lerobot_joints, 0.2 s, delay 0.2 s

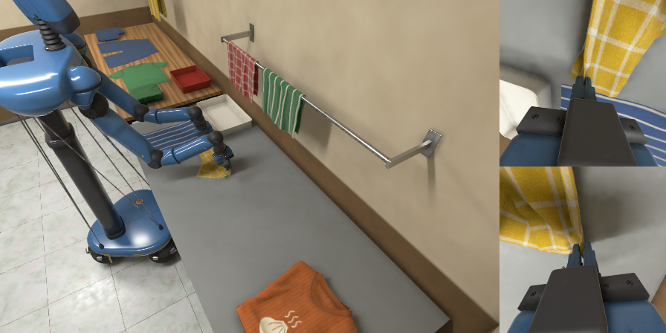R joints 24 23 92 6 -102 -112, 573 -408 51, 24 0 -97, 97 0 24, 9. L joints -41 40 63 -9 -93 -51, 572 -159 50, 24 1 -97, -97 0 -24, 4. Torso joints 622. Base. Camera 129 -1434 1133, 35 62 -70, 87 -50 -1
{"right_j1.pos": 23.7, "right_j2.pos": 23.3, "right_j3.pos": 91.5, "right_j4.pos": 5.8, "right_j5.pos": -102.4, "right_j6.pos": -111.7, "right_grip.pos": 10, "left_j1.pos": -40.6, "left_j2.pos": 39.8, "left_j3.pos": 63.3, "left_j4.pos": -9.2, "left_j5.pos": -92.7, "left_j6.pos": -50.7, "left_grip.pos": 4, "t1.pos": 622.1, "forward.pos": 0.0, "left.pos": 0.0, "turn_left.pos": 0.0}

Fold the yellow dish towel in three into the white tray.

{"right_j1.pos": 23.0, "right_j2.pos": 24.4, "right_j3.pos": 86.1, "right_j4.pos": 4.7, "right_j5.pos": -99.7, "right_j6.pos": -111.7, "right_grip.pos": 5, "left_j1.pos": -39.6, "left_j2.pos": 41.4, "left_j3.pos": 56.9, "left_j4.pos": -7.7, "left_j5.pos": -88.8, "left_j6.pos": -51.2, "left_grip.pos": 6, "t1.pos": 622.2, "forward.pos": 0.1, "left.pos": 0.2, "turn_left.pos": 0.0}
